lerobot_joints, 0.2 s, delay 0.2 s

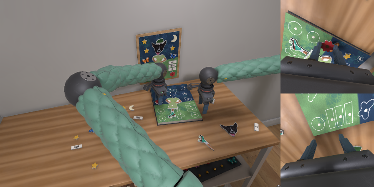R joints 97 40 -101 113 -89 81 -3, 700 -103 58, 0 1 -100, 97 -25 0, 67. L joints 111 28 -123 94 108 -67 -31, 836 106 59, 0 0 -100, 100 5 0, 35. Torso joints 553. Base. Camera 5 417 835, 76 -19 -63, -29 -96 -7
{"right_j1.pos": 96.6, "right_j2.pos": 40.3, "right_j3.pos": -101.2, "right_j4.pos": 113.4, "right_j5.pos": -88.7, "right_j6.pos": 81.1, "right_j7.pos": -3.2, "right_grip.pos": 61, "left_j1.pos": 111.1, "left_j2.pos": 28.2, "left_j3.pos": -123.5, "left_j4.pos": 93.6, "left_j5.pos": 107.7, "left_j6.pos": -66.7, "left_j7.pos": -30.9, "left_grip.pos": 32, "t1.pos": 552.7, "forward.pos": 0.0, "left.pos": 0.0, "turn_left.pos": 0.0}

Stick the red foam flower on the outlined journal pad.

{"right_j1.pos": 98.1, "right_j2.pos": 50.8, "right_j3.pos": -103.0, "right_j4.pos": 123.6, "right_j5.pos": -90.0, "right_j6.pos": 81.5, "right_j7.pos": 5.5, "right_grip.pos": 61, "left_j1.pos": 112.4, "left_j2.pos": 25.1, "left_j3.pos": -123.3, "left_j4.pos": 99.1, "left_j5.pos": 107.6, "left_j6.pos": -64.9, "left_j7.pos": -20.5, "left_grip.pos": 28, "t1.pos": 552.6, "forward.pos": 0.0, "left.pos": 0.0, "turn_left.pos": 0.0}
